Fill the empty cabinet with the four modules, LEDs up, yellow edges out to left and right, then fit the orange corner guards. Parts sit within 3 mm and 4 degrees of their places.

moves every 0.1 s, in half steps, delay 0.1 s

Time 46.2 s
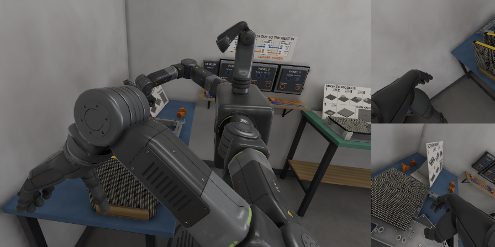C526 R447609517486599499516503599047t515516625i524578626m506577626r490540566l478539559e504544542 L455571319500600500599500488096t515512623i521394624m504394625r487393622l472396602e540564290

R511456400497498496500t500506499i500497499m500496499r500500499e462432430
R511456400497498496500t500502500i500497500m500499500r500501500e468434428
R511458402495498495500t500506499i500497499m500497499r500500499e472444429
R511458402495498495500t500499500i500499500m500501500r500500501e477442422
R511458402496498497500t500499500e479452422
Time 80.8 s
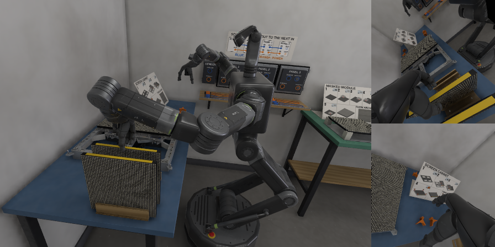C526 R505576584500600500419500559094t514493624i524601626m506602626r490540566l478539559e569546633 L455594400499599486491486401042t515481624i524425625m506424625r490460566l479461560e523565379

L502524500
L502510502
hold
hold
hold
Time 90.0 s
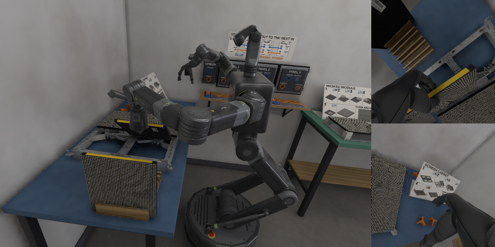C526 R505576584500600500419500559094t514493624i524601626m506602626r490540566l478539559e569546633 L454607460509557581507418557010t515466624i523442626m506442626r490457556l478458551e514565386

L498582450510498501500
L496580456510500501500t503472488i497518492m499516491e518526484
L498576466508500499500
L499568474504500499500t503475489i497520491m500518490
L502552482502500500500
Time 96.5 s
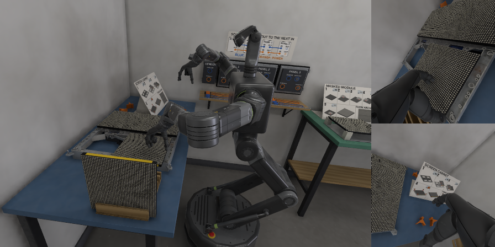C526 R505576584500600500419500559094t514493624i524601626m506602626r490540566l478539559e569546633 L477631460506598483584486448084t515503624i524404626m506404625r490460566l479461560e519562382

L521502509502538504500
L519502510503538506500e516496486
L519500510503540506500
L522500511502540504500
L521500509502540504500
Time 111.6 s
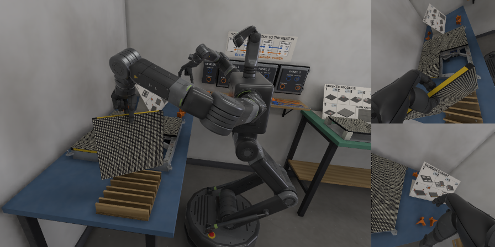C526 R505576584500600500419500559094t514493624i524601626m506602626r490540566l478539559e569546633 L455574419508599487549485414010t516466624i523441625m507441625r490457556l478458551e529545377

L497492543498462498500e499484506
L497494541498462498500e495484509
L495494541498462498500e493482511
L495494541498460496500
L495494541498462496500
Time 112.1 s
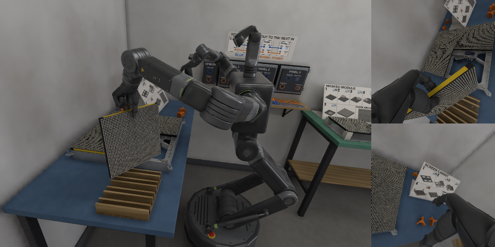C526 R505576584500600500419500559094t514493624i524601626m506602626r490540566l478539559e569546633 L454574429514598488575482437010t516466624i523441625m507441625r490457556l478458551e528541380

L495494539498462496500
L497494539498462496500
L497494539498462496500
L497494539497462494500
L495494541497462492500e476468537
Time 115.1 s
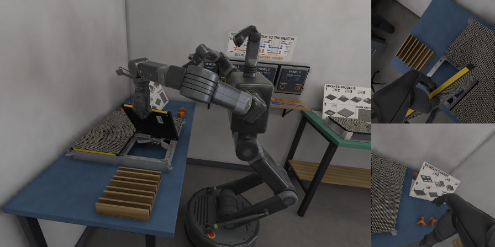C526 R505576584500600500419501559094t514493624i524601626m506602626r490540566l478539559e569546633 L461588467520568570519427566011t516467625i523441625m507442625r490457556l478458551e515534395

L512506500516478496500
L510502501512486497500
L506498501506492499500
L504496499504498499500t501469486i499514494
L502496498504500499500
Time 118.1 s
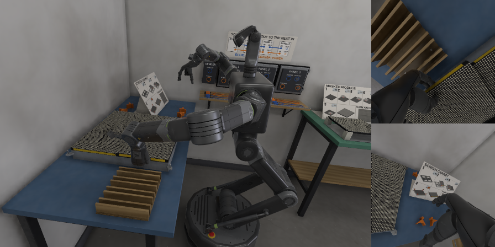C526 R505576584500600500419500559094t514493624i524601626m506602626r490540566l478539559e569546633 L459635446513549586506413548010t514462622i524437626m506437627r490457556l478458551e520559382

L502510504492498503500t500501500i501499500m501499500
L501512506488498503500t500502500i500499499m500499499
L501514506484498504500t500502500i500500499m500499499
L501512506482498504500t500507500i499497499m500495498r500501501l500501501e489500509
L503508506478500503500t500516501i499493499m500490498r500501502l500502504e489502509
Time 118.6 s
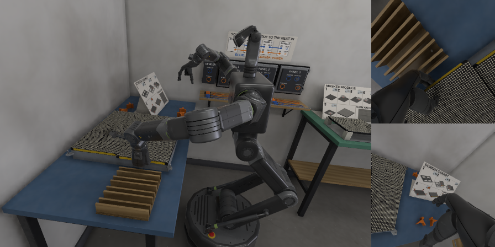C526 R505576584500600500419500559094t514493624i524601626m506602626r490540566l478539559e569546633 L460639447511556582508417556018t514465623i526431626m507434627r490457556l478458551e518558383

L503506506474500503500t501521501i499488498m500486498r500502506l500501503e486496514
L502504504474500503500t501520501i499484498m500483499r500501504l501502503
L502504498474500503500t500518501i498481498m499478499r500501506l501501504e484498516
L501504492472500504500t500517501i497481499m499473498r500501505
L500502486472498504500t500512500i499491501m499471497r500501503l500499503
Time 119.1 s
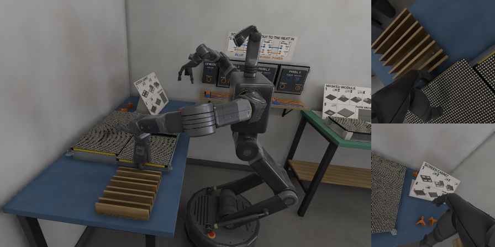C526 R505576584500600500419500559094t514493624i524601626m506602626r490540566l478539559e569546633 L459640448508573568510432572066t515494625i524407624m506418625r490459563l479461557e514557388

L501494480470498502500i501500501m500472496r500500502l500500502
L501486478470500502500m500474496e488488516
L501472480470500502500m500475496e492486513
L503464492472502504500e488484518
L504456499474510505500m500495500e490472517
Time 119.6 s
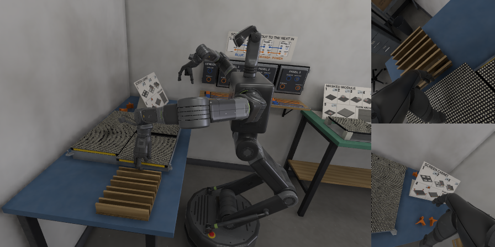C526 R505576584500600500419500559094t514493624i524601626m506602626r490540566l478539559e569545633 L459636445505588546512453588091t515503624i524404625m506389622r490460566l478461560e510552392

L510462503477518507500m500513503
L518470502481526510500m500516504
L530486498485532510500m500512502
L538496495487534512500e519504475
L541502493488536514500e522518469
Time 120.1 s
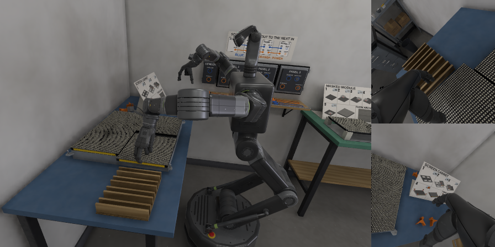C526 R505576584500600500419500559094t514493624i524601626m506602626r490540566l478539559e569546633 L463629444505596529534471590085t515503624i524404625m506402625r490460566l478461560e512548392

L545506492490536513500e525512471
L545508492490534513500e526518466
L544508494492534515500e534530463
L545510492492534515500e534530463
L543506492494534517500e538524465
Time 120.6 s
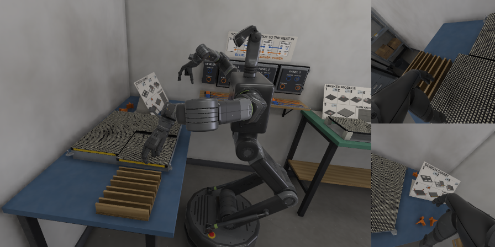C526 R505576584500600500419501559094t514493624i524601626m506602626r490540566l478539559e569546633 L475631442500598519564485576085t515503624i524404625m506403625r490460566l478461560e519554383

L545508492494536517500e545532460
L539514493496532515500e544536464
L531520494498524512500e538534469
L522526495499516508500e526532483
L514532498499510504500e511528493
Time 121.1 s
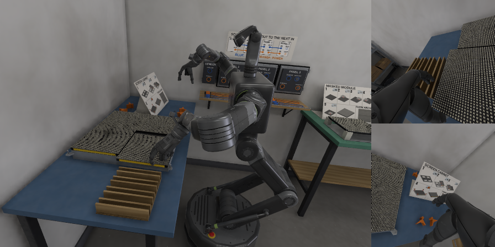C526 R505576584500600500419500559094t514493624i524601626m506602626r490540566l478539559e569546633 L484635440491598516583498556085t515503624i524404625m506403625r490460566l478461560e529562374

L504528501
L500522500
L500510500
hold
hold
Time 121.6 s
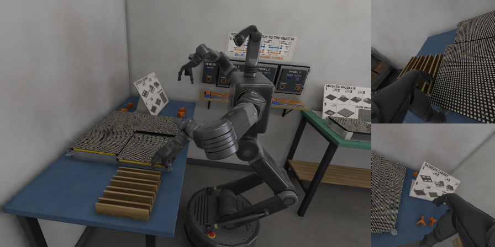C526 R505576584500600500419500559094t514493624i524601626m506602626r490540566l478539559e569546633 L485641440491598516584499554085t515503624i524404625m506403625r490460566l478461560e529565375

hold
hold
L498500498
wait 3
L497498504t500502500i500498500m501498500
L493498509
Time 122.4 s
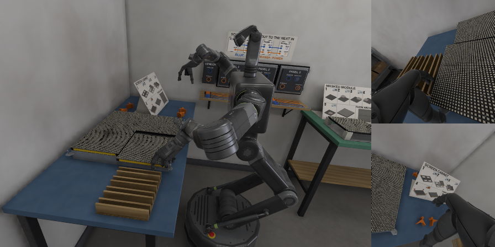C526 R505576584500600500419500559094t514493624i524601626m506602626r490540566l478539559e569546633 L485641440491598516584499554086t515504624i524403625m506403625r490460566l478461560e528565375

L490498513498498500500
L490498517
L493498523
L497498525
L499498526500500500500i501501501
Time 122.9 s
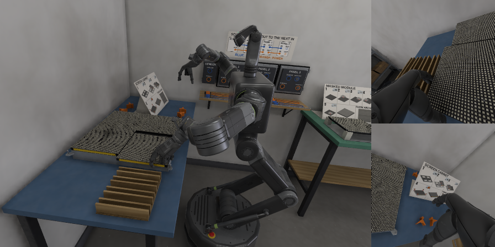C526 R505576584500600500419500559094t514493624i524601626m506602626r490540566l478539559e569546633 L483641445490598515584500555089t515505624i523400625m507401625r490460566l478461560e522565379

L500498528
L502498528500500500500
L501500526i502503501e474498521
L501500520e480498519
L500498514i502504501e487496512
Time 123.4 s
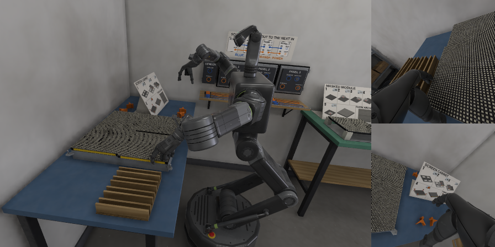C526 R505576584500600500419500559094t514493624i524601626m506602626r490540566l478539559e569546633 L483641451490598514583500556090t515505624i523400625m507401625r490460566l478461560e516565385

hold
hold
hold
L502494498t500503500i501499500m500497500
L503486496i501498500
L505470493
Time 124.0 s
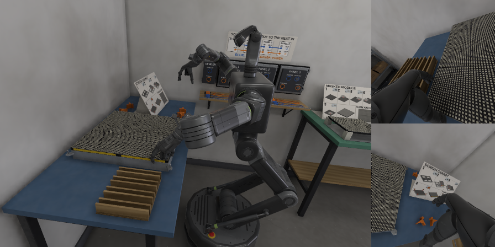C526 R505576584500600500419500559094t514493624i524601626m506602626r490540566l478539559e569546633 L483640451490598515583500555092t515507624i524401626m507400625r490460566l478461560e516565385

L505460491i500499500
L505458493i499499500
L503464494
L502478498
hold
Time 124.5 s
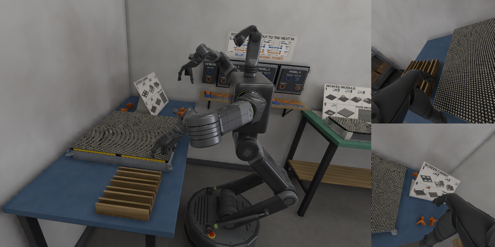C526 R505576584500600500419500559094t514493624i524601626m506602626r490540566l478539559e569546633 L484631450490598515584500555095t515508624i524398626m507399625r490460566l478461560e519561382

hold
hold
Ri499500500m500499500
Rt500499499i497501499m499483498
Rt500497499i494503499m499457484
Rt500496499i493504498m500448461
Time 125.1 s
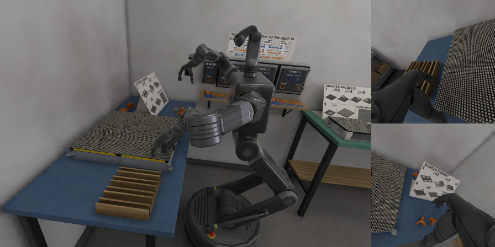C526 R505576584500600500419500559084t514492624i521603625m505579621r490540566l478539559e569546633 L484631450490598515584500555095t515508624i524398626m507399625r490460566l478461560e519561382

Rt501496499m501465455
Rm501487468
Rm501499488
Rm500499496
hold
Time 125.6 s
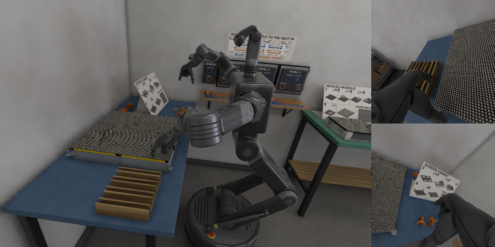C526 R505576584500600500419500559069t515488623i516601625m506543574r490540566l478539559e569546633 L484631450490598515584500555095t515508624i524398626m507399625r490460566l478461560e519561382

hold
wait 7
R497510510t500508501i499498500 L497484488
R491524523498502502500t500513501i499493500 L491468477498502498500
R487542538495506505500t500516501i500491500 L487444461496504499500e546474468
R482556553495508505500t500514500i500493499 L484426450496504497500e561474460
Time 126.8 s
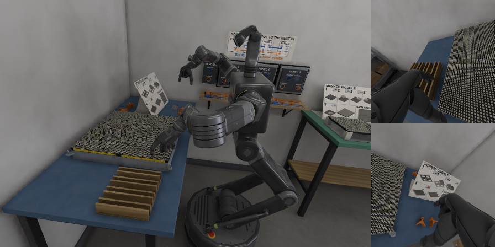C526 R503581588499600498421500561052t515501624i515593626m506543574r490540566l478539559e572550634 L482625445491599513584500554095t515508624i524399626m507399625r490460566l478461560e525558378

R484566563495508505500t500513500i500491499 L484414439496506497500e577480456
R486576568493508507500t500513500i500490500 L488410435496506497500e578486460
R490582568493510507500t500512500i500488500 L494406434494506497500
R494584565493510507500t500509500i500488500 L498404434494506497500
R498588563493510509500t500501500i500496500 L500404434494506497500
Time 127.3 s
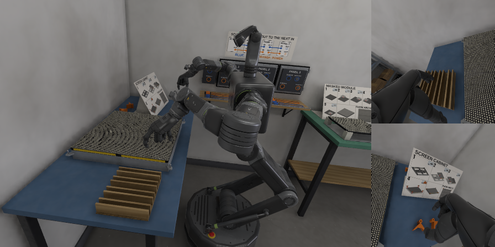C526 R500601605494599492426501567025t515520624i515576626m506543574r490540566l478539559e587563637 L480601429495599509587500549095t515508624i524399626m507399625r490460566l478461560e544556368

R502590560493510509500t500512498i501487498m500500498r500500498l501500498 L502404435494506497500
R505590558495510509500t500501500i500497500m500501500r500500501l501500500 L504404435494506497500
R506588560495508507500t500506499i500492499m500501500r500500499 L506408435494506497500
R508582565493508507500t500496501i499503501m500500501r500500501 L509420426494506497500
R509570571493510509500e539514491 L512436422494506497500
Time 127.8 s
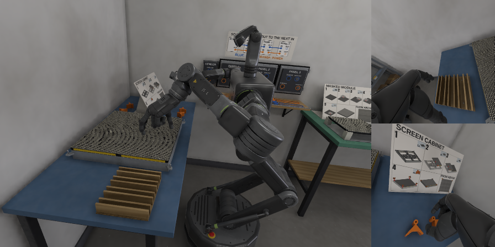C526 R501624621487598486431501572016t515525624i515568625m506544574r490540565l479539559e599568635 L481577411498600504590500544095t515508624i524399626m507399625r490460566l478461560e553558364

R512556575495510509500e537516491 L513458414494506497500
R512542575495508507500 L515478413494506497500
R510528561497506504500 L511494428
R508518543499504504500 L508498449496502499500
R503508522 L503500473
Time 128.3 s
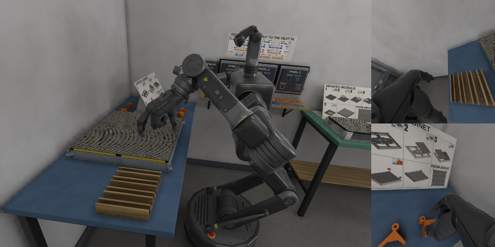C526 R504635638480597484436500576020t515522624i515571626m506543574r490540566l479539559e606571634 L485571391500600500591500541095t515508624i524399626m507399625r490460566l478461560e562564362

R499502508500502500500
hold
hold
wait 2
R500498498 L498500500
L496500501
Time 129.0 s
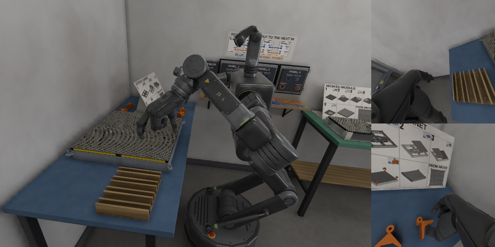C526 R504635639480597484436500577020t515522624i515571626m506543574r490540566l479539559e606571634 L485571390500600500591500541095t515508624i524399626m507399625r490460566l478461560e562565362

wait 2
L498500500
hold
R496504499
R491512495
R487522492
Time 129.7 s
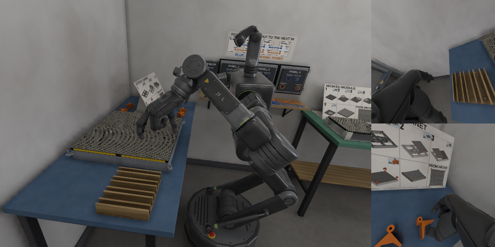C526 R504636638480597484436500577020t515522624i515571626m506543574r490540566l479539559e605570634 L485571391500600500591500541095t515508624i524399626m507399625r490460566l478461560e562565362

R483534490
R483542490
R485548492498500500500
R489548493
R496544497
